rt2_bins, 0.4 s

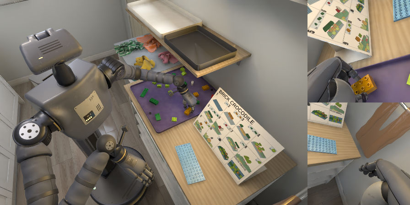R 420 -75 204, 0 0 -100, 99 15 0, 96, tips 15 -12 123, 21 106 124, 4 106 125, -13 107 122, -28 104 102. L 412 475 34, 0 0 -100, -98 19 0, 13, tips 15 -28 124, 15 -68 125, 6 -45 63, -10 -42 57, -22 -41 51. Base. Camera 676 -266 976, -40 54 -74, 85 53 -7

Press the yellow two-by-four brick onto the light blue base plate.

0 128 128 128 128 128 128 0 128 128 128 128 128 128 128 128 128 128 128 128 128 128 128 145 87 155 128 127 164 255 128 128 128 128 128 128 128 128 128 128 128 128 128 128 128 128 128 128
